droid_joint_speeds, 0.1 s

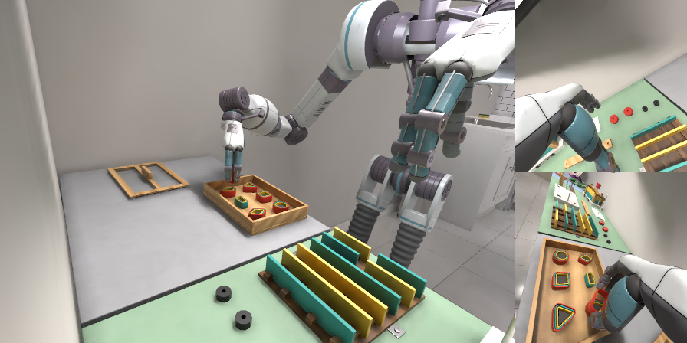R joints 6 37 6 123 61 -82 -31, 485 -309 89, 0 -1 -100, 65 76 0, 49, tips 22 23 153, 34 92 155, 9 92 154. L joints 58 61 -36 128 52 -90 50, 598 279 333, 0 0 -100, -100 0 0, 119, tips 22 14 152, 30 -130 154, 6 -130 154. Torso joints 548. Base. Camera 991 404 416, -61 -72 -34, -78 63 7

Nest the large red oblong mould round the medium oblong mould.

[0.30, 0.08, -0.33, -0.16, 0.32, -0.15, -0.48, 0.72, 0.000, 0.000, 0.000, 0.000, 0.000, 0.000, 0.000, 0.000, 0.000, 0.00, 0.01, 0.00, 0.01, 0.00, 0.00, 0.00, 0.00, 0.000, 0.000, 0.000, 0.000, 0.000, 0.000, 0.000, 0.000, 0.000, 0.000, 0.000, 0.000, 0.00]
